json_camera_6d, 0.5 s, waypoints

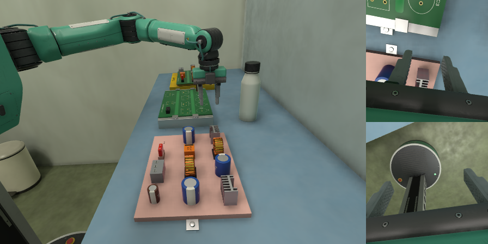R -314 21 214, 7 88 47, -18 47 -86, 110. L 97 -77 726, 7 88 47, 100 -6 -3, 46. Base. Camera 380, -7 -88 -47
{"right": {"position": [-0.314, 0.021, 0.214], "rotation": [0.981, 0.026, -0.190, -0.180, 0.470, -0.864], "gripper": 0.110}, "left": {"position": [0.097, -0.077, 0.726], "rotation": [0.002, -0.471, 0.882, 0.998, -0.062, -0.035], "gripper": 0.046}, "base": [0.000, 0.000, 0.000]}

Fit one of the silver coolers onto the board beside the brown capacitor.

{"right": {"position": [-0.314, 0.021, 0.213], "rotation": [0.981, 0.026, -0.190, -0.180, 0.470, -0.864], "gripper": 0.110}, "left": {"position": [0.105, 0.003, 0.648], "rotation": [0.002, -0.468, 0.884, 0.997, -0.062, -0.035], "gripper": 0.046}, "base": [0.000, 0.000, 0.000]}
